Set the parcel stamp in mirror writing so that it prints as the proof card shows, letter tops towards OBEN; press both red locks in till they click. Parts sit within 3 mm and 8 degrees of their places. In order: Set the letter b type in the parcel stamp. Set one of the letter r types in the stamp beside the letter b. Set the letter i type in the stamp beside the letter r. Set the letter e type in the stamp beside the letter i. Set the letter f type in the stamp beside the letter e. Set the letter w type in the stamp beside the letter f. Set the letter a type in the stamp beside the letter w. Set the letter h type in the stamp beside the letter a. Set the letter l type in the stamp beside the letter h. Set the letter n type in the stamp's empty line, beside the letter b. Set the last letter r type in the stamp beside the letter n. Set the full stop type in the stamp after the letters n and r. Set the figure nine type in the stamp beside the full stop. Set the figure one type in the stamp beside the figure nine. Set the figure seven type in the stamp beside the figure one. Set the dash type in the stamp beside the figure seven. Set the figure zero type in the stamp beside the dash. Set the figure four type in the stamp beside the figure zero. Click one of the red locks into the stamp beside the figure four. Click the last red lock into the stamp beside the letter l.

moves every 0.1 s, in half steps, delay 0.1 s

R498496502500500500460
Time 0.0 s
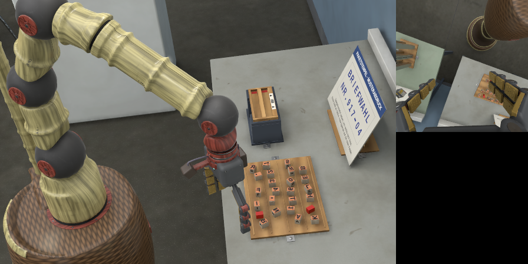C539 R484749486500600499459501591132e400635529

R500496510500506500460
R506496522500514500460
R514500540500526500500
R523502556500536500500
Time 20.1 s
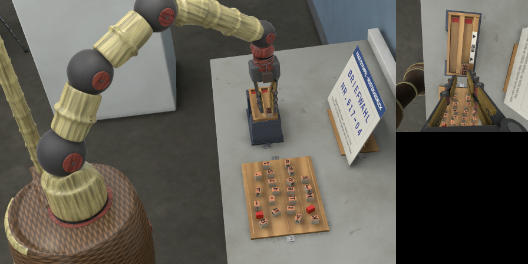C539 R516803642501600500597499524026e445673589

R473504376500446502500
R471510374498446502500
R471514372498446502500
R471520374498446500500
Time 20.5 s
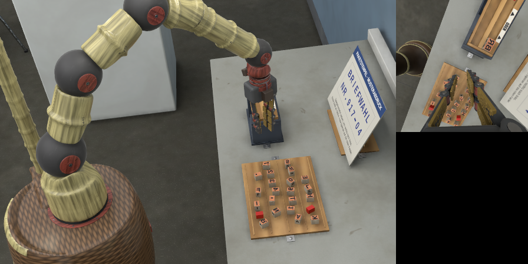C539 R511805618501600501582499558026e442665576

R471522374500446500500
R471526374498446500500
R473530376498446500500
R474534386498446500500
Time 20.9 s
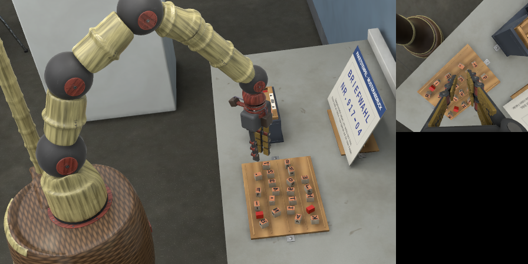C539 R506811592501600501554499584026e441662564

R476538399498446502500
R482538421498444500500
R486538440498446500500
R490534459498456500500
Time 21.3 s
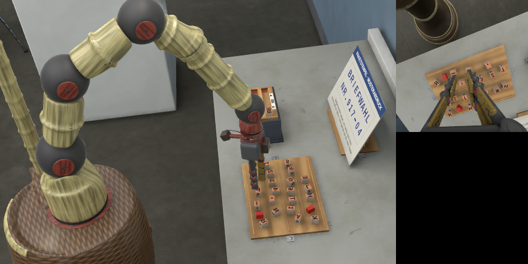C539 R502819573501600501518499598026e444664557

R493528474498466500500
R496520489498480500500
R497512495
hold
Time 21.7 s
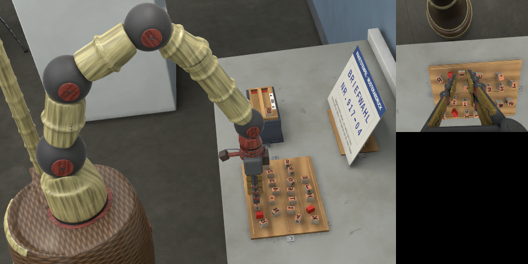C539 R501825569500600500498500600026e447667556

hold
hold
hold
hold
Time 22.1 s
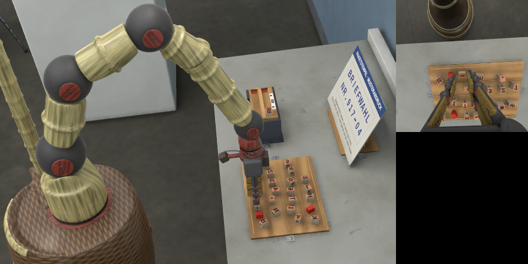C539 R501825568500600500498500600026e447667556

R500498502
hold
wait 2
R498510500
R496522499
